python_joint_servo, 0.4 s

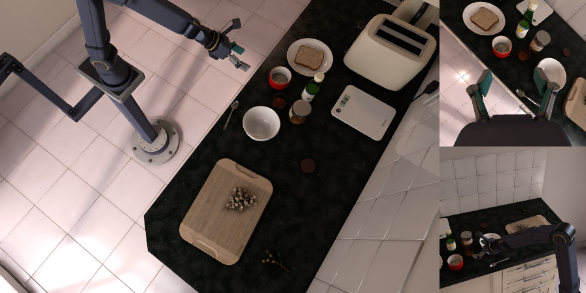R joints -29 11 6 120 72 -2 90, 527 283 205, 63 41 -65, 69 -68 24, 80. Camera 821 -250 1029, -20 25 -95, 81 58 -2
arm.servo_j([-0.510, 0.199, 0.105, 2.097, 1.254, -0.040, 1.570])
arm.gripper.move(0.080)

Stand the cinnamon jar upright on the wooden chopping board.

arm.servo_j([-0.499, 0.361, 0.228, 1.986, 1.378, -0.343, 1.655])
